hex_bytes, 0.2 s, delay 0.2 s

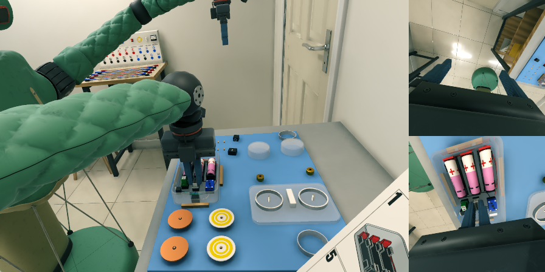R -63 364 466, 0 100 0, 100 0 -7, 9. L 63 144 1030, 0 100 0, -4 0 -100, 110. Base. Camera 402, -5 48 88, 99 11 0

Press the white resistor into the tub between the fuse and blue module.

800800800800800800C8D800800800800800800000800800800
